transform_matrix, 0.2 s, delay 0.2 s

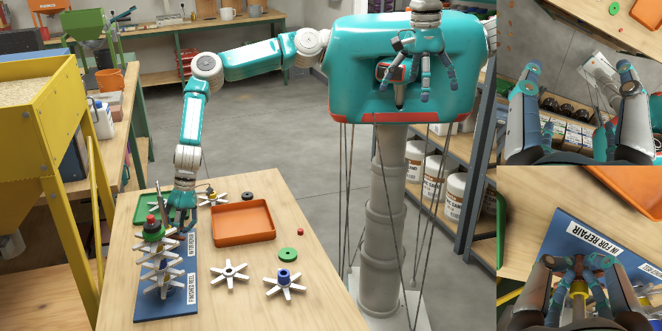R 431 -628 905, 21 -20 -96, 98 8 20, 16, tips 0 -14 121, 14 0 121, 0 16 122, -16 0 122. L 418 -18 1305, 0 0 -100, 0 -100 0, 126, tips 0 73 123, 73 0 123, 0 -73 123, -73 0 123. Base. Camera 1358 -209 1597, -87 -19 -46, -17 98 -8
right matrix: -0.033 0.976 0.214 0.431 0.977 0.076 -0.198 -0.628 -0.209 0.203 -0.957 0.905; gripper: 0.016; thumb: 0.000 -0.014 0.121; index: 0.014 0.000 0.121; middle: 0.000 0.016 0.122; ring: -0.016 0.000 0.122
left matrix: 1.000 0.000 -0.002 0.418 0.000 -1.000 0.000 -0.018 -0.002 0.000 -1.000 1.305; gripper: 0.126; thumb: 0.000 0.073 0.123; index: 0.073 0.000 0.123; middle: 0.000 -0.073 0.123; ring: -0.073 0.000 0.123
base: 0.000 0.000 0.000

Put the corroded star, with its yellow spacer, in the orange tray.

right matrix: -0.033 0.976 0.217 0.431 0.977 0.077 -0.199 -0.628 -0.211 0.205 -0.956 0.958; gripper: 0.001; thumb: 0.000 0.003 0.111; index: -0.010 0.001 0.106; middle: -0.002 -0.012 0.102; ring: 0.012 0.001 0.102
left matrix: 1.000 0.000 -0.003 0.419 0.000 -1.000 0.000 -0.018 -0.003 0.000 -1.000 1.305
